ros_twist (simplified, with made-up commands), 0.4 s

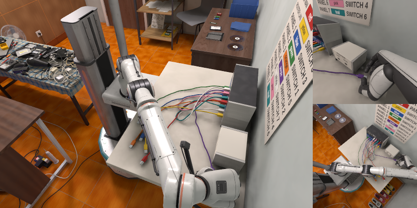R 618 -417 17, -14 45 -88, 96 29 -1, 8, tips 24 46 155, 25 87 157, 9 62 105, -14 58 94, -31 56 84. Base. Camera 557 -735 698, -29 62 -73, 93 37 -5

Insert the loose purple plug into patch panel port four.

twist: {linear: {x: -0.003, y: 0.018, z: -0.016}, angular: {x: -0.01, y: -0.01, z: 0.16}}
gripper: {position: 0.008}
thumb: {thumb_x: 0.000, thumb_y: 0.000, thumb_z: 0.000}
index: {index_x: 0.000, index_y: 0.000, index_z: 0.000}
middle: {middle_x: 0.000, middle_y: 0.000, middle_z: 0.000}
ring: {ring_x: 0.000, ring_y: 0.000, ring_z: 0.000}
little: {little_x: 0.000, little_y: 0.000, little_z: 0.000}
cmd_vel: {linear: {x: 0.000, y: 0.000}, angular: {z: 0.000}}
